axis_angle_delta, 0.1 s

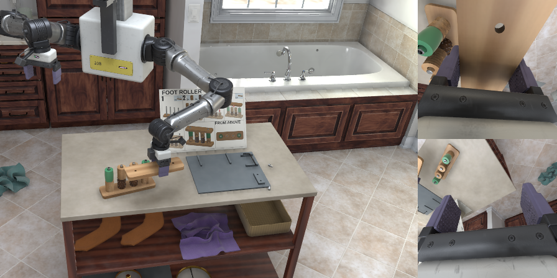R 590 -49 510, 0 0 -100, 0 -100 0, 94. L 525 373 162, 0 0 -100, 79 61 0, 70. Base. Camera 1970 787 1281, -83 -13 -54, -21 97 9

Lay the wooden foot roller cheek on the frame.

right position: -0.1 0.0 0.0; rotation: 0.92 0.40 0.00 0.1
left position: 1.5 -0.7 0.3; rotation: 0.02 -0.83 0.56 0.4; gripper: 5.8
base: 0.0 0.0 0.0
